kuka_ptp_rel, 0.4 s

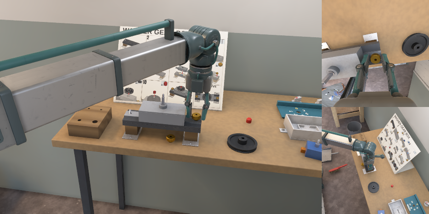R joints 37 93 181 180 0 -93 151, 706 -494 87, 1 0 -100, -14 -99 0, 33. Torso joints 582. Camera -53 -495 507, 87 13 -47, 16 -99 2

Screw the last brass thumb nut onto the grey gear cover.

PTP_REL {A1 0.05, A2 2.02, A3 0.0, A4 0.0, A5 0.28, A6 -1.80, A7 -0.01}
